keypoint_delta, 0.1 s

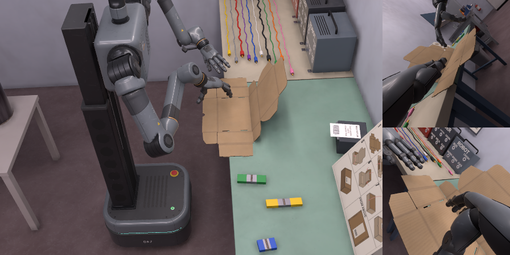R 7 1298 1529, 5 100 1, 90 -5 42, 96, tips 17 -31 111, 30 110 122, 6 109 123, -18 110 120. L 25 1370 1806, 38 88 -28, -36 42 83, 28, tips 59 -103 74, 33 -142 97, 6 -153 102, -22 -144 97. Base. Camera 2181, -5 69 72, 100 7 0

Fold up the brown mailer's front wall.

R506502489510500486493499516t500513507i500496501m500499500r500498501 L456509484494499488498500500t500500500i500499499m500500500r500500500 B500500500
